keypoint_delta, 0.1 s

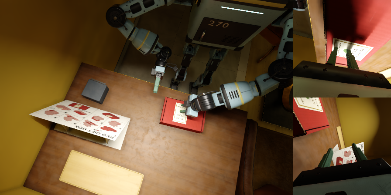R 52 910 316, -22 21 -95, -5 -98 -20, 60. L 210 982 230, -33 94 8, -23 0 -97, 28. Base. Camera 1074, 0 96 29, 100 0 0

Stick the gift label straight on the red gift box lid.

R500499500500500500501500500 L516463497493500469507500531 B500500500
